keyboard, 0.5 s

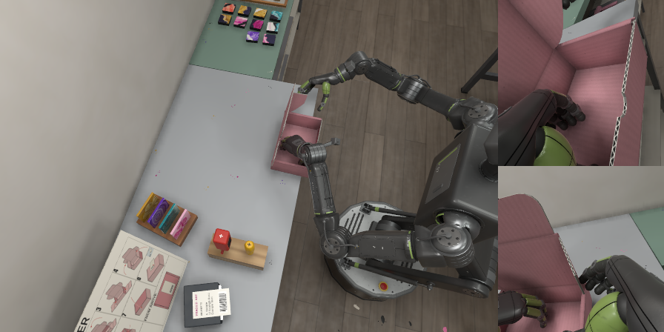R 218 1035 746, -36 64 -68, -88 0 47, 67, tips 15 6 125, 20 90 125, 4 87 125, -13 88 122, -28 90 109. L 170 1159 599, 0 100 0, 43 1 -90, 61, tips 14 -8 124, 21 -82 125, 4 -84 125, -13 -85 122, -28 -87 109. Base. Camera 2025, -1 90 43, 100 1 0

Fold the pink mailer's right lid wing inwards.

R> a3 s13 e5 l1 x3 index 0 -1 0 L> s1 x1
